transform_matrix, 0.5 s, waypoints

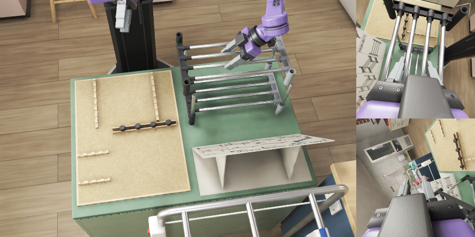R 414 -63 413, 86 -30 -42, -34 29 -90, 32. L 519 273 277, -7 -64 -77, -99 10 0, 55. Base. Camera 1274 -91 1357, -46 12 -88, 23 97 1
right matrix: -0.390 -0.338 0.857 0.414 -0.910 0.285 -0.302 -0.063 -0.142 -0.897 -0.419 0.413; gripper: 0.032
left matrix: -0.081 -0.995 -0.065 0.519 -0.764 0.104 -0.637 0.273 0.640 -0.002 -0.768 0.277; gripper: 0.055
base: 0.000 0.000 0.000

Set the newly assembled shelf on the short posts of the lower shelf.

right matrix: -0.390 -0.338 0.857 0.414 -0.910 0.286 -0.302 -0.064 -0.143 -0.897 -0.419 0.413
left matrix: -0.080 -0.995 -0.064 0.511 -0.765 0.102 -0.635 0.301 0.639 -0.002 -0.770 0.268; gripper: 0.015
